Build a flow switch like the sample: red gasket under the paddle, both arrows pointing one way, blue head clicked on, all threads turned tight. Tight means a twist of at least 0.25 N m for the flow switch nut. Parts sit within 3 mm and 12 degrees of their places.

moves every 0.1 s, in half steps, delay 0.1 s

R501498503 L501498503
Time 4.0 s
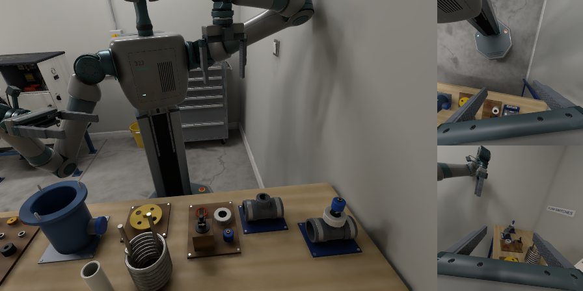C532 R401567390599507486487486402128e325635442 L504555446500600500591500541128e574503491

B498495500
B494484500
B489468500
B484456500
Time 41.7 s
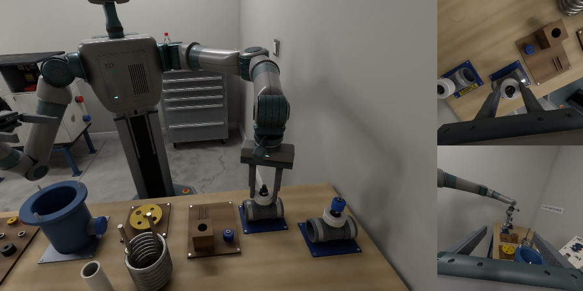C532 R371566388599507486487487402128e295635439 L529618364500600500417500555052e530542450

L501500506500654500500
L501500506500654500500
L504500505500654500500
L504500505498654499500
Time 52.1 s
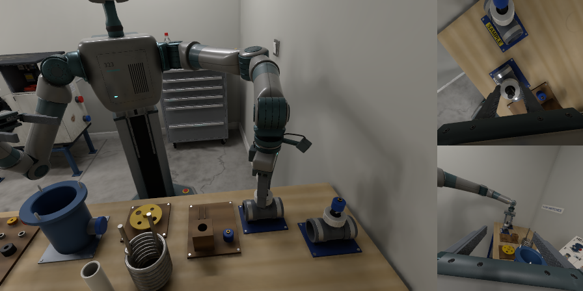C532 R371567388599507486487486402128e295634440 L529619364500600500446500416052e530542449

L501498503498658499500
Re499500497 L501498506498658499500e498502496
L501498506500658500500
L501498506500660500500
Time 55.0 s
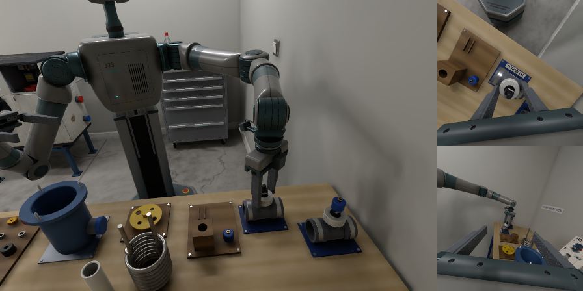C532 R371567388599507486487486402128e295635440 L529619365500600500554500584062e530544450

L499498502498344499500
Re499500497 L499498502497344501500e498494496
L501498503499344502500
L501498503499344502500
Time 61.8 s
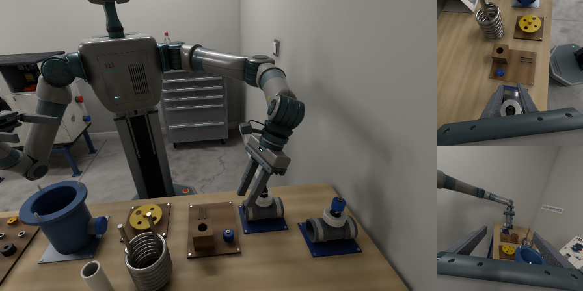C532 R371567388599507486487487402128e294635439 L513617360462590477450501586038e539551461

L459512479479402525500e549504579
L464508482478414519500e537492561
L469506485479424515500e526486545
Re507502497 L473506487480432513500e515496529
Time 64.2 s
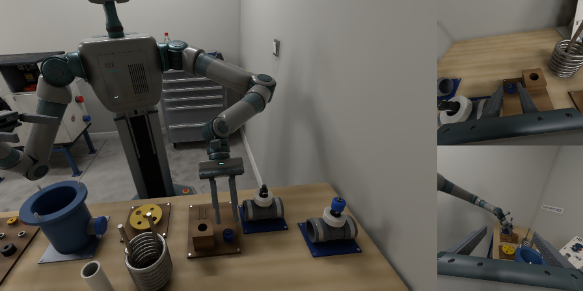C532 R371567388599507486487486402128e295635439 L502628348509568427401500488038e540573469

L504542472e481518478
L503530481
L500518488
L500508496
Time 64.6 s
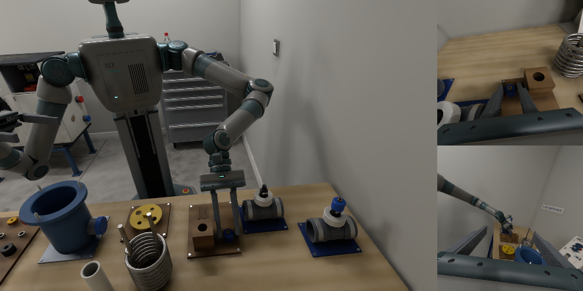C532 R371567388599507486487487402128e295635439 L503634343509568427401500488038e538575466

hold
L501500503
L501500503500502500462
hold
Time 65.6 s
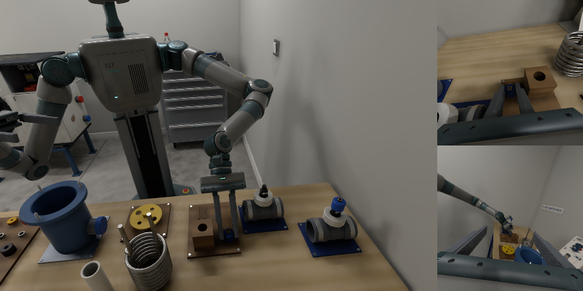C532 R371567388599507486487486402128e295635439 L503635343508568427401500489029e538575466

L499452502
L499430502
L499404502e512448496
L501388503e511440493
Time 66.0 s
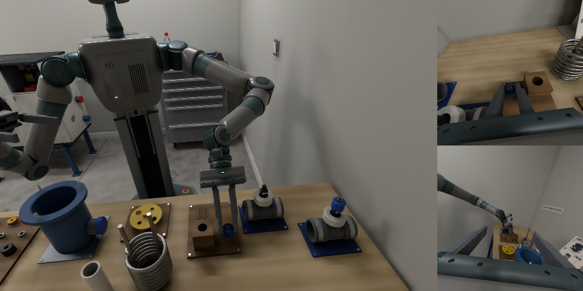C532 R371567388599507486487486402128e295635439 L503624343508568427401500488029e539571466

L503380507e514434497
L508384514e517436506
L521398530e525440523
L537416547
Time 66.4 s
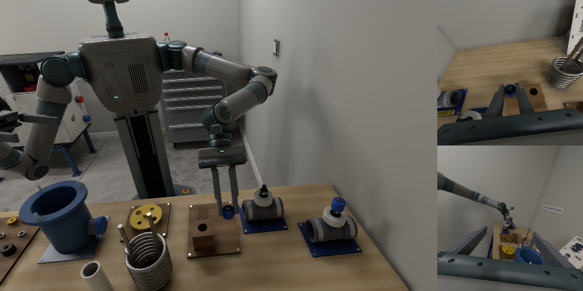C532 R371567388599507486487486402128e295635439 L504608345509568427401500488029e542560467

L557438571
L574458589
L584476606
L588486611e550484622
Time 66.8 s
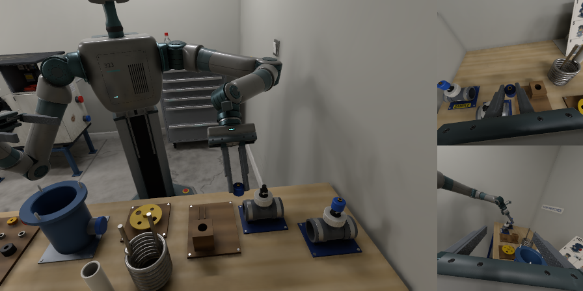C532 R371567388599507486487486402128e295635439 L514600357509568427401500489029e550556480

L579492603e544482618
L567494588
L548494566
L533494545
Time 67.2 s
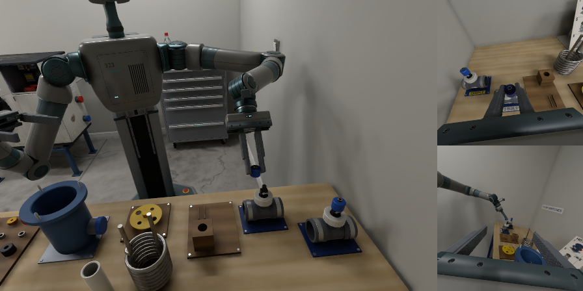C532 R371566388599507486487486402128e295635439 L526599372508568427401500489029e556553498

L517498525
L508504510
hold
hold
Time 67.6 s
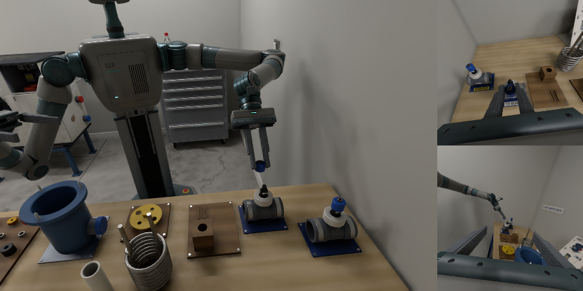C532 R371566388599507486487486402128e295635439 L528599374508568427401500489029e557553501

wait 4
L497498501
hold
hold
hold
L498498496
L500498488
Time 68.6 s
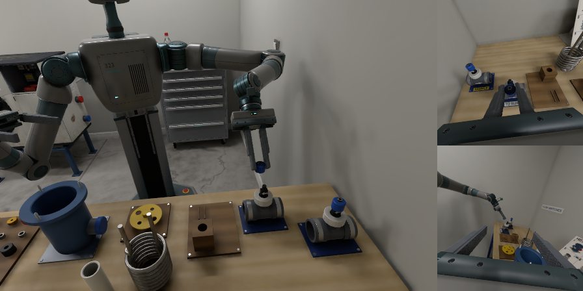C532 R371567388599507486487486402128e295635439 L528599374508568427401500489029e557553501

L501500472
L504502460
L504504448
L505508447
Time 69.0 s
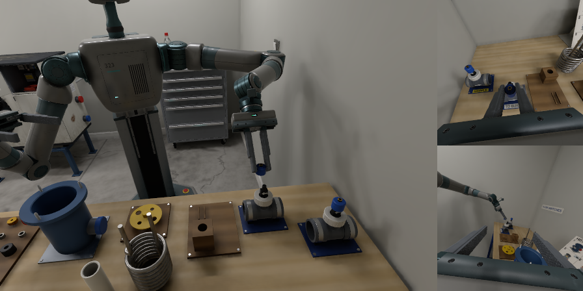C532 R371566388599507486487486402128e295635439 L528600369508568427401500489029e555554496

L503512457
L502516471
L501520487
L500522496
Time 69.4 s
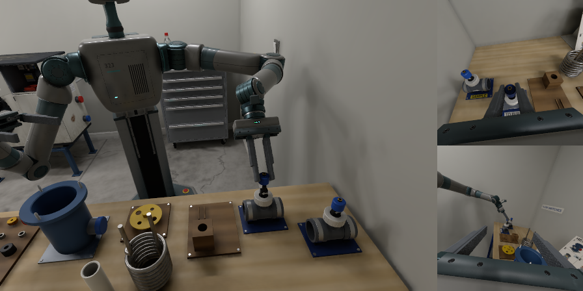C532 R371567388599507486487486402128e295635439 L529602363508568427401500489029e554556491

L500522500
L500520500
L498524503e497504493
L498526503
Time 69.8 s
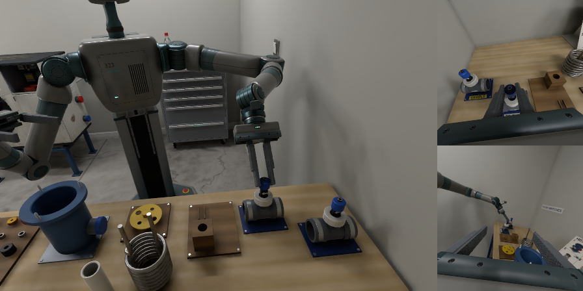C532 R371566388599507486487486402128e295635439 L529605362509567427401500489029e554557491

L498530503
L498530503
L498532503
L498534503
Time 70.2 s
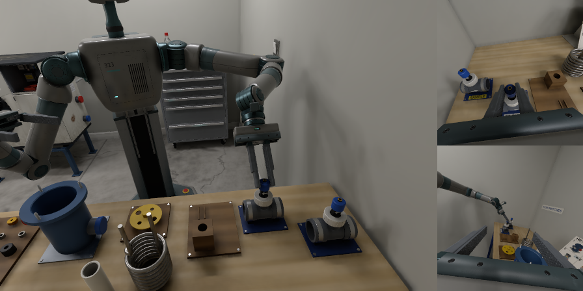C532 R371566388599507486487486402128e295635439 L529606362509566426401500488029e554558491

hold
hold
L498530503
L498518503
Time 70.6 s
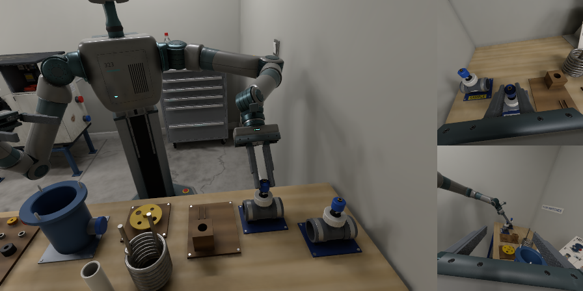C532 R371567388599507486487486402128e295635439 L529607362509566426401500488029e553558491

L498514503
L498508503
L498504503
L498500503
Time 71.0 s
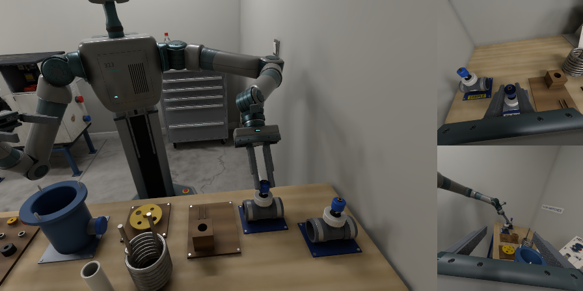C532 R371567388599507486487486402128e295635439 L529607362509567426401500488029e553558491

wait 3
L498498503
hold
L498496503
L498494503
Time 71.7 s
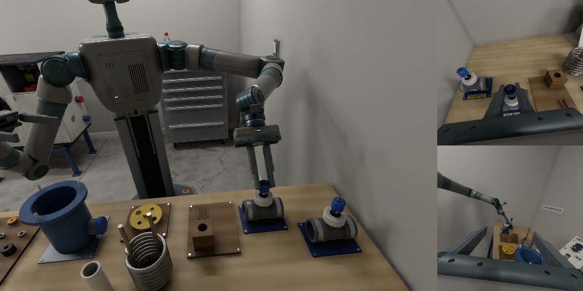C532 R371567388599507486487486402128e295635439 L529607362509568427401500489029e553558491

hold
hold
L498496503
L498498503500500500527
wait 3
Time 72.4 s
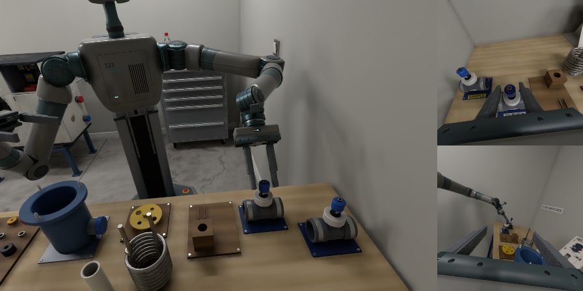C532 R371566388599507486487486402128e295635439 L529607362508568427401500489056e553557491

L501498503
L497494508
L496486517
L496470533
L496456547
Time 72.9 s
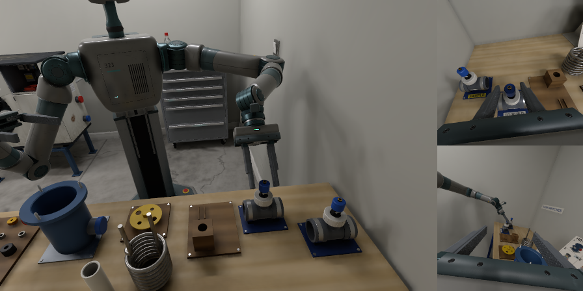C532 R371567388599507486487486402128e295635439 L528606363508568427401500489056e554557492

L493440564
L490430576e517466558
L489428581e516458560
L488430578e515462562
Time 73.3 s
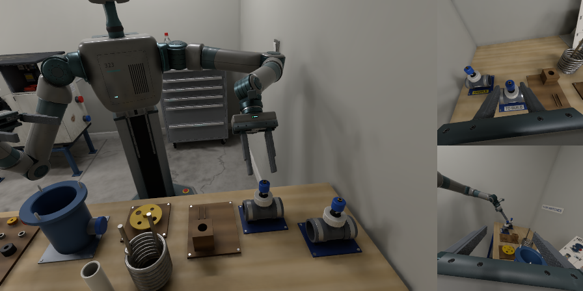C532 R371566388599507486487486402128e295635439 L527597373509568427401500488056e557552501

L491440570
L493446560
L495456549
L494464539
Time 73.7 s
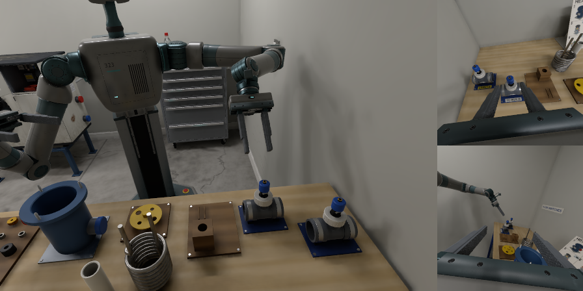C532 R371566388599507486487486402128e295635439 L526588383509568427401500488056e558548509

L493474529
L495482518
L497490512
hold
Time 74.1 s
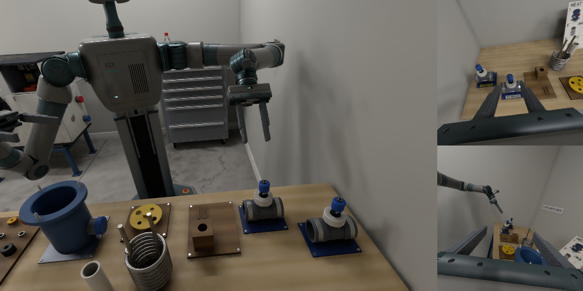C532 R371566388599507486487486402128e295635439 L526584388509568427401500489056e559546512

hold
hold
hold
hold
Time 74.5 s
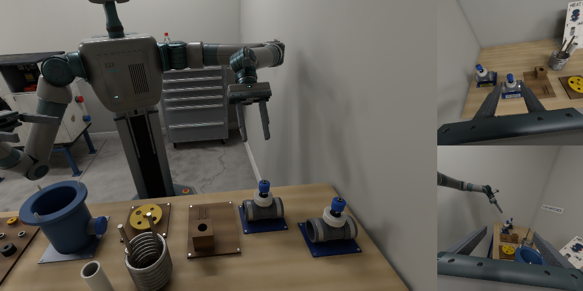C532 R371566388599507486487486402128e295635439 L526583388508568427401500489056e559546512

hold
hold
hold
hold
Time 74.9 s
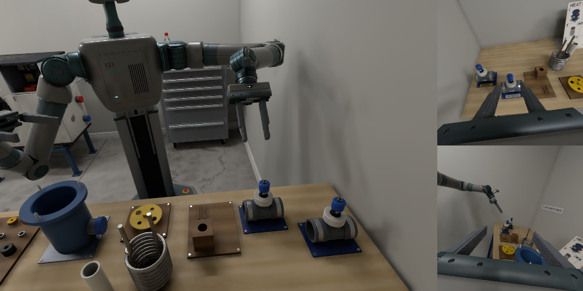C532 R371566388599507486487486402128e295635439 L526583388508568427401500489056e559546512

hold
hold
hold
hold
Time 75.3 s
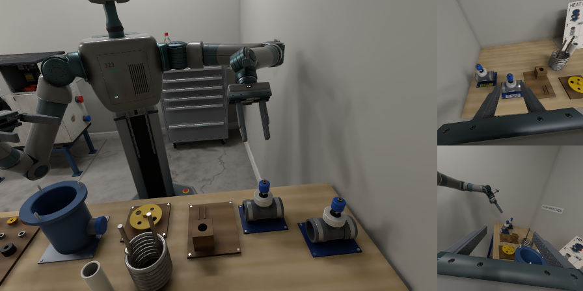C532 R371566388599507486487486402128e295635439 L526583388508568427401500489056e559546512

done
